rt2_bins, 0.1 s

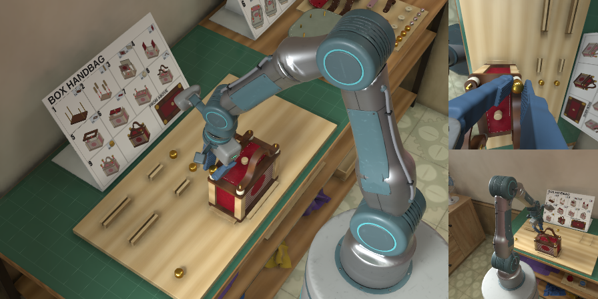R 463 88 165, 20 -1 -98, 98 -8 20, 20. Camera -260 774 1404, 45 -46 -76, -71 -70 0

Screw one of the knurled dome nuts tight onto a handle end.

0 127 127 128 128 128 90 255
